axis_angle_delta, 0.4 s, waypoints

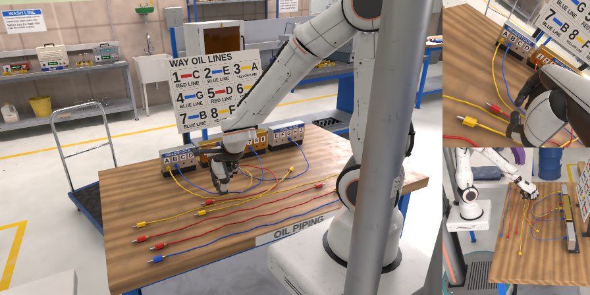R 487 157 48, 1 4 -100, 98 -21 0, 2, tips 24 50 155, 25 84 157, 9 61 105, -14 57 93, -30 55 84. Base. Camera -306 532 590, 82 -41 -41, -47 -88 -6

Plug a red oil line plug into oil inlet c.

position: 0.3 1.4 -4.5; rotation: -0.09 0.06 0.99 0.5; gripper: 0.2; thumb: 0.0 -0.1 0.0; index: 0.0 -0.1 0.0; middle: 0.0 0.1 0.0; ring: 0.0 0.0 0.0; little: 0.0 0.0 -0.1
